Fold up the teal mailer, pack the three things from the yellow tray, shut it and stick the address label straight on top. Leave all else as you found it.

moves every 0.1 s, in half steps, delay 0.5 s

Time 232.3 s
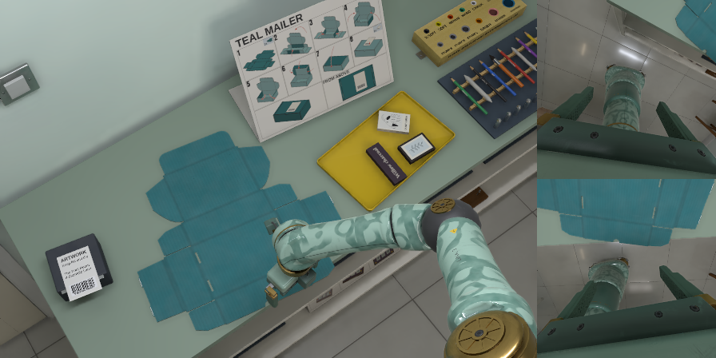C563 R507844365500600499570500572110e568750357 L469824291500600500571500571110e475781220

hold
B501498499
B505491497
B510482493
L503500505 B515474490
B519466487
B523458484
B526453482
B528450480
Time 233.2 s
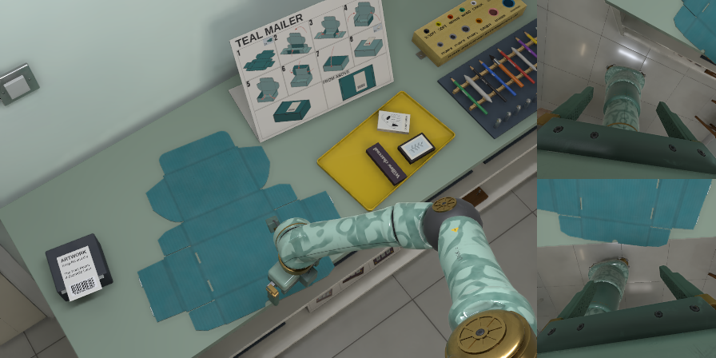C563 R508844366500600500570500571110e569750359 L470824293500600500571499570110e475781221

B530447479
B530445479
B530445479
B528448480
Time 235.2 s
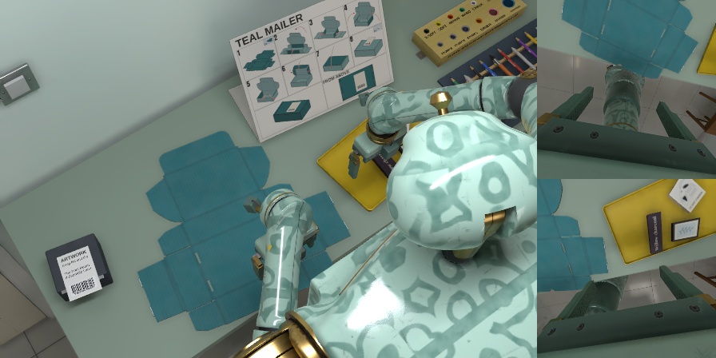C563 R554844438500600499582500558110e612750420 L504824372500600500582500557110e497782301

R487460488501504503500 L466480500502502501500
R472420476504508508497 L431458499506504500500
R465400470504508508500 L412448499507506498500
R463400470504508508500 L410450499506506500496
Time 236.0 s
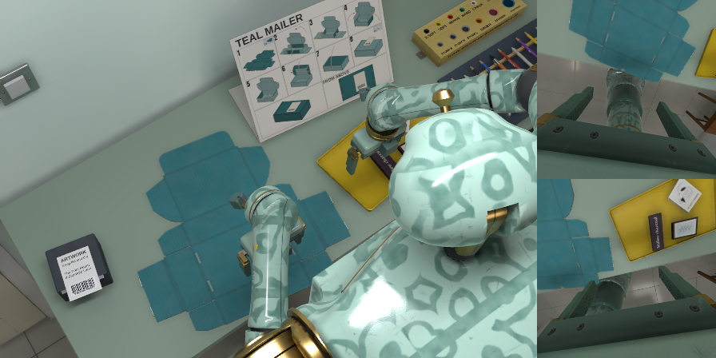C563 R551834435497600501583502555107e615747421 L495819372500600503583498555110e495782300

R465400470504508508500 L414450500506504500500e410478501
R465400470504508508497 L412450499506506500497e378464489
R465406470502508507500 L412450499506506500500e369452482
R471416474502508507500 L414448500506506500500e379442478
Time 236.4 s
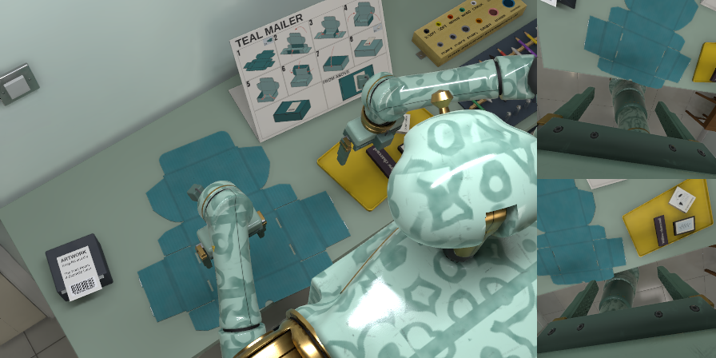C563 R544813429492600505587505550103e619740424 L476808372501600507586495551106e488781301

R481444481 L416448501506506500500e392436478
R492472491501502503500 L418448499507504498497e408436479
R499490497 L420452500507504498500e435448486
L427456500506504500500e461464496
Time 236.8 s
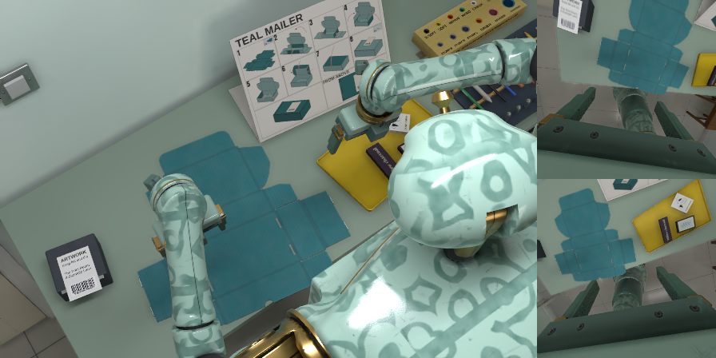C563 R537793423486599508589509545100e617734428 L458798372501599511588494548103e471776302

L452470499504504501500
L477486499502502501500
L494494500
L500498500
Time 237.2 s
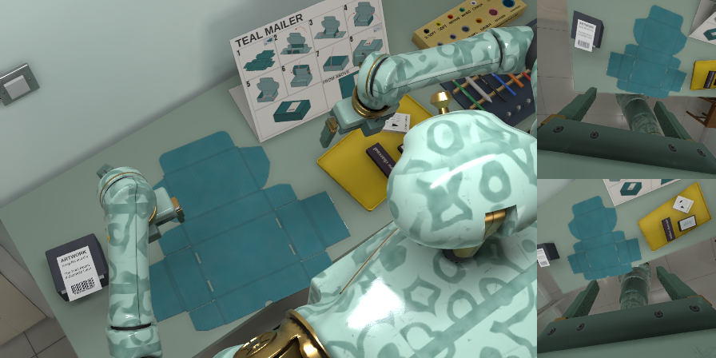C563 R533783419484598510590511542100e613729431 L440788372502599516589491544100e448763298

hold
hold
R501502498
R501508498e497500503 L500506500e486494491
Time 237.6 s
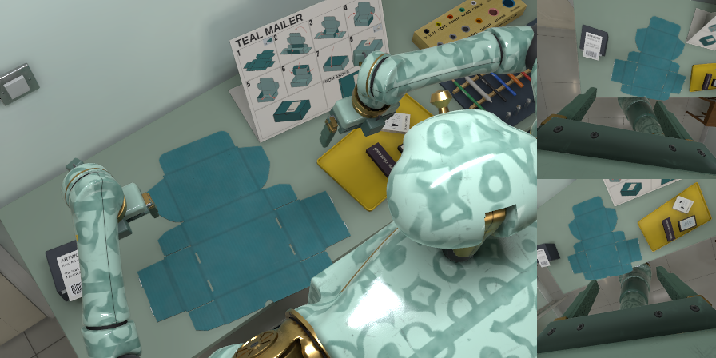C563 R533782420484598510590511542100e613729431 L431783372503598518590490542100e442758297

R501516498e497508503 L500516500e474490483
R500522500e497518503 L501524498e472496483
R500530500e499528502 L501530498e475506486
R500538500e499536502 L500538500e479514487
R500546500e497540501 L500546500e483520488
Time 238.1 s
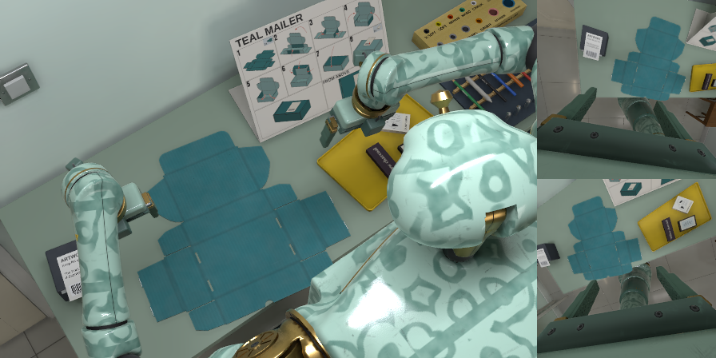C563 R533783419484598510590511542100e613729431 L431783372503598518590490542100e442758297

R500552500e497542501 L500552500e487524489
R500550500e500544500 L503550499e488528490
R501544498e499542502 L500542500e490528493
R503540499e499540502 L500540500e489528494
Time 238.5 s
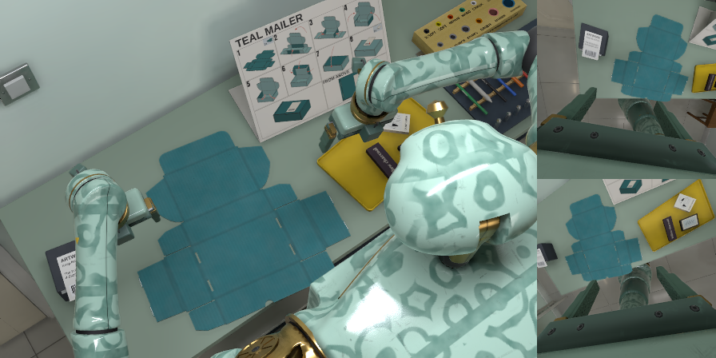C563 R533789419484598510590511542100e613733431 L431789372502598518590490542100e437758294

R502540501e499540502 L501542498e491530495
R500542500e497540501 L501542498e491532495
R500540500e497540503 L502540501e492532498
R501542498e497540503 L500540500e492532498
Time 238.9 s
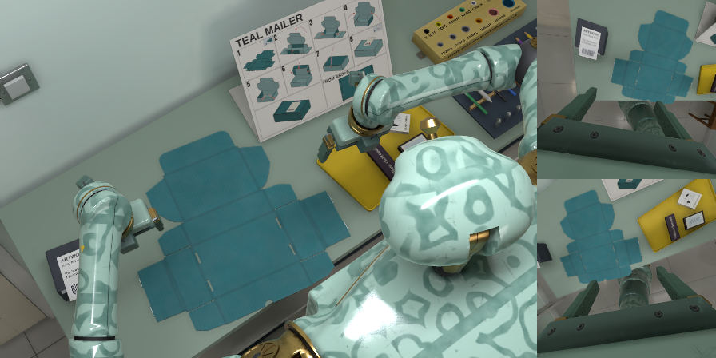C563 R533799420484598510590511542100e613742431 L431799372502598518590490542100e434763292

R501542498e499540502 L500540500e492532498
R500540500e499540504 L500538500e492532498
R500542500e499542504 L502542501e492534498
R500546500e499544504 L503546499e492536498
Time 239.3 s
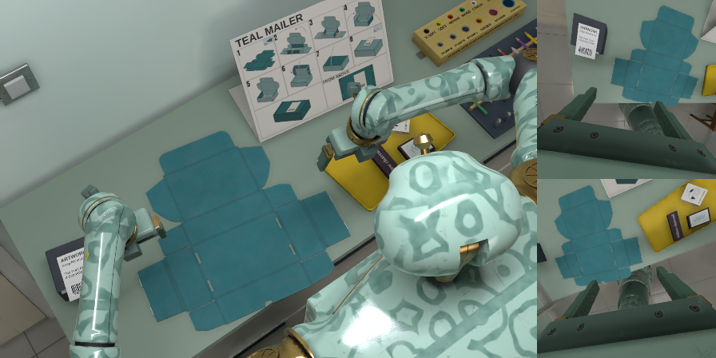C563 R533808420484598510590511542100e613750432 L431808372502598518590490542100e432769291

R501546498e497546503 L501548498e492538498
R501546498e499546504 L500548500e492538498
R501544498e499544504 L500542500e492538499
R500544500e499546504 L500542500e492538498
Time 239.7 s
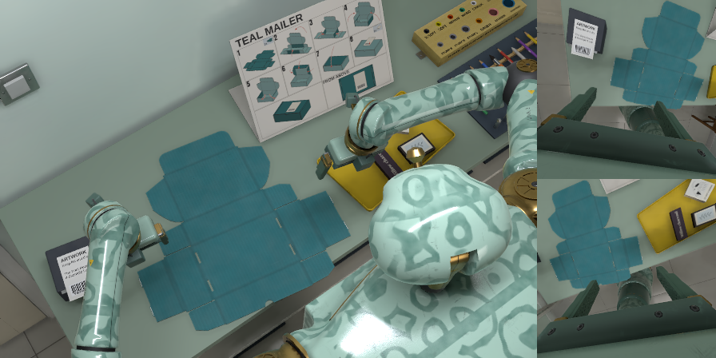C563 R533817420484598510590511542100e612759432 L431817372503598518590490542100e430776291

R502544501e499546504 L500544500e492538498
R502548501e499546504 L500548500e492538498
R501546498e496546505 L501546498e492538498
R500546500e496546505 L501546498e492538498
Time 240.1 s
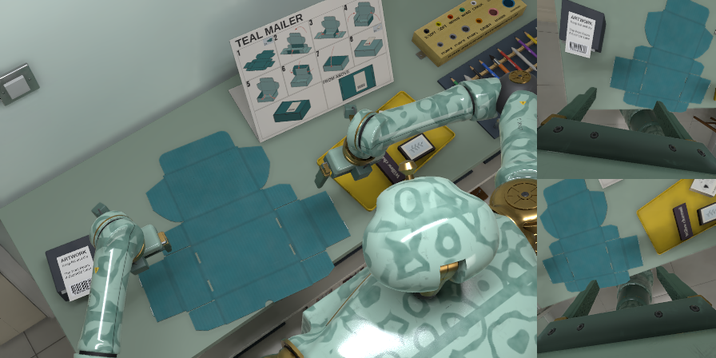C563 R533827419484598510590511542100e612768433 L431827372503598518590490542100e429784291

R500542500e496544505 L500542500e492536499
R500542500e496544505 L500542500e492536499
R500544500e496544505 L502544501e492536499
R501544498e496544505 L500544500e492536499
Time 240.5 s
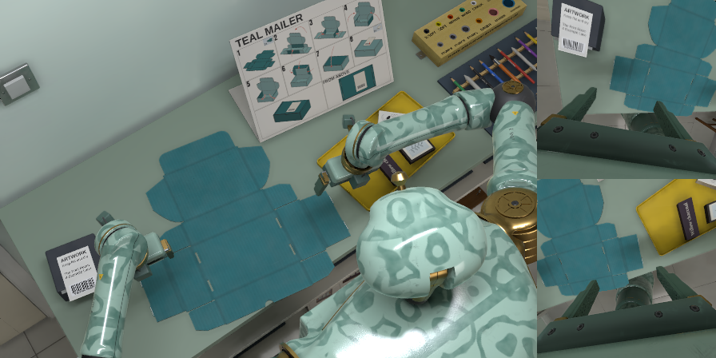C563 R533837420484598510590511542100e612778434 L431837372503598518590490542100e427792291

R501542498e496542505 L500542500e492534499
R502540501e498540508 L501540498e492532499
R502536501e498540508 L501536498e490530499
R500530500e495536509 L500528500e487528500
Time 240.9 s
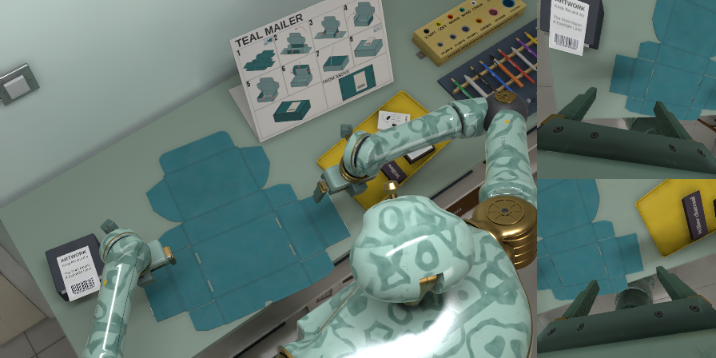C563 R533846420484598510590511542100e612787435 L431846372503598518590490542100e425799290

R500522500e495526509 L500522500e489520501
R501512498e496514505 L500512500e494508500
R501504498 Le496496499
hold
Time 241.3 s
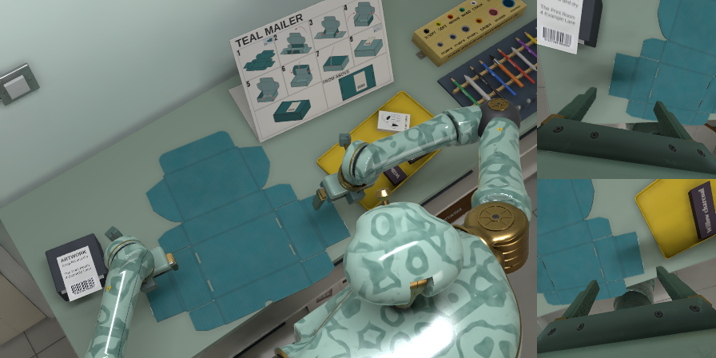C563 R533855420484598510590511542100e611796436 L431855372503598518590490542100e424807290

hold
hold
hold
R498538499495492494500 L503538499494510500500
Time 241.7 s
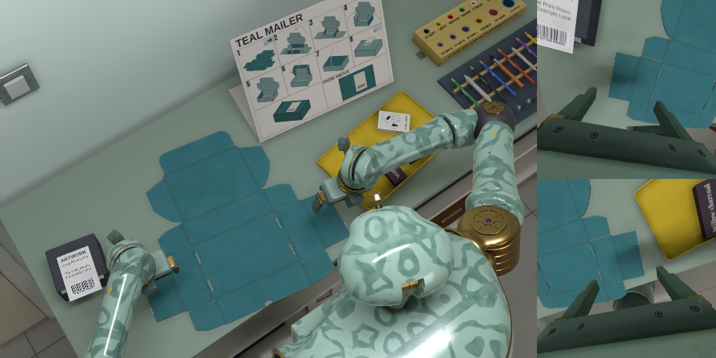C563 R533859420484598510590511542100e611802438 L431859372503598518590490542100e421811290

R496574499489482488500 L504576501485518500500
R494594498488478486500 L503596503482522498500
R492592499490478486500 L503592503484522499500
R494586498489480488500 L504586501485520500500
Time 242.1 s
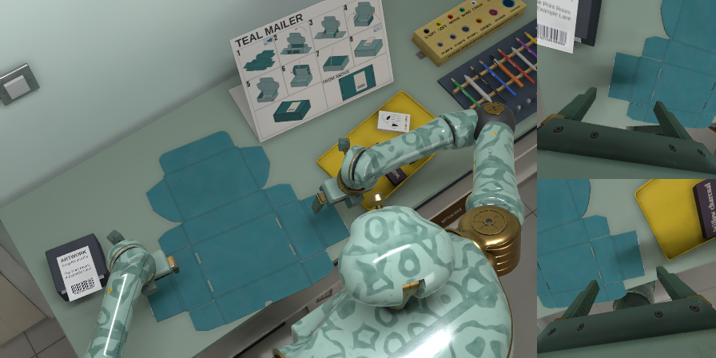C563 R533859420484598510590511542100e611802438 L431859372503598518590490542100e421810290

R497578497490484491500 L504580499487516500500
R500564500495490494500 L502564501491508501500
R500550500 L502550501
R501534498 L500534500
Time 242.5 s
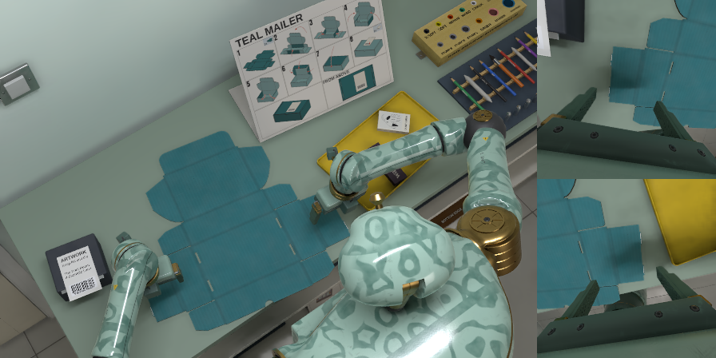C563 R532874419491600502585507552100e608808437 L432874373505600508595493531100e424816295

R502524501 L501524498
R503518499 L500516500
hold
hold
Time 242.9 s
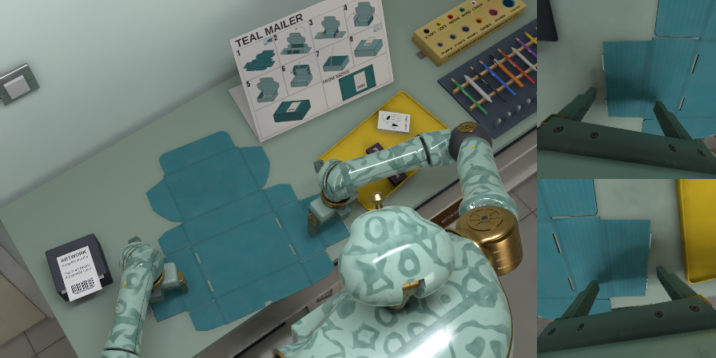C563 R531890419498600495580505560100e602816434 L432889373506600499597495523100e428823301

hold
R499510497 L502508501
R495504496 L506504502
R489502494 L511502504
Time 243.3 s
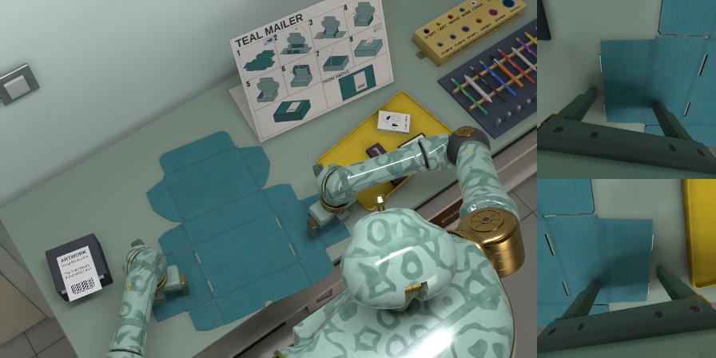C563 R531892419498600498580503560100e601818433 L432892373503600500597497523100e429825302

R484502491 L517502507
R482502490 L520502509502502494500
R482502490 L520502510
hold
R492502498
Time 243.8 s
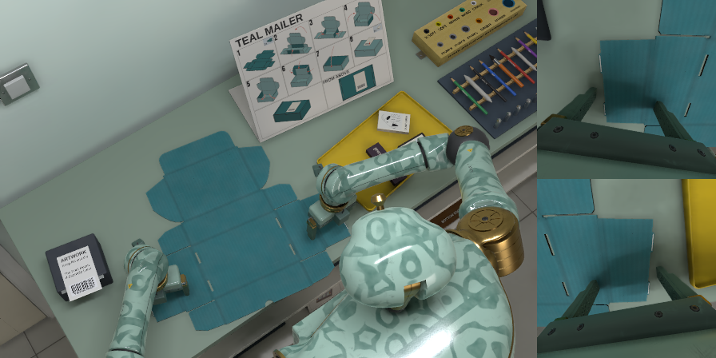C563 R531892419498600497580503560100e601818433 L432892373503600499597497523100e429825302

L509502505
hold
hold
R489502496 L513502506
